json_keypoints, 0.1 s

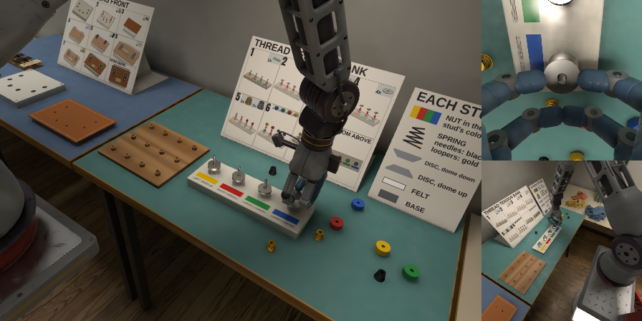R 643 -283 67, -1 1 -100, 100 1 -1, 25, tips 18 -20 131, 18 21 131, -18 6 131, -18 -6 130. Base. Camera 120 -429 575, 68 40 -62, 55 -84 6
{"arm": {"points": [644.1, -283.4, 187.2, 621.0, -282.9, 67.4, 665.6, -282.4, 67.1], "thumb": [18.4, -19.8, 131.2], "index": [18.4, 20.9, 131.0], "middle": [-18.4, 6.0, 130.5], "ring": [-18.4, -5.8, 130.4]}, "base": [0.0, 0.0, 0.000]}

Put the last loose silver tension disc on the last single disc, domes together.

{"arm": {"points": [644.1, -283.4, 172.2, 628.5, -282.9, 52.3, 658.3, -282.5, 52.2], "thumb": [18.4, -14.8, 128.9], "index": [18.4, 14.9, 129.0], "middle": [-18.4, 0.3, 127.3], "ring": [-18.4, -0.4, 127.3]}}
